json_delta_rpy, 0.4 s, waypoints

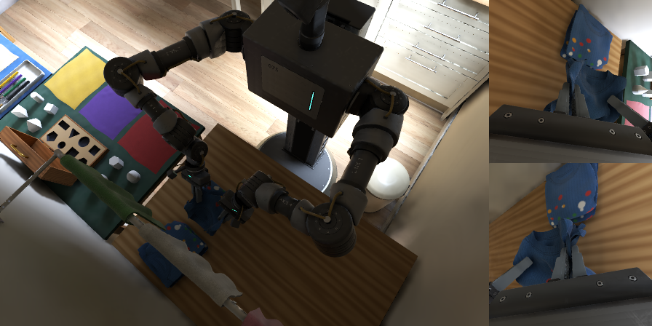R 547 -106 919, 53 30 -79, -1 -93 -35, 8. L 549 17 920, 53 -31 -79, 0 -93 36, 7. Base. Camera 618 267 1949, -25 -28 -93, -60 79 -8

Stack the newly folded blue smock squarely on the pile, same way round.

{"right": {"position": {"x": 114.6, "y": -40.9, "z": 11.7}, "rotation": {"roll": 0.0, "pitch": -0.1, "yaw": -0.9}}, "left": {"position": {"x": 116.6, "y": -40.2, "z": 12.1}, "rotation": {"roll": 0.1, "pitch": -0.1, "yaw": -1.3}}}
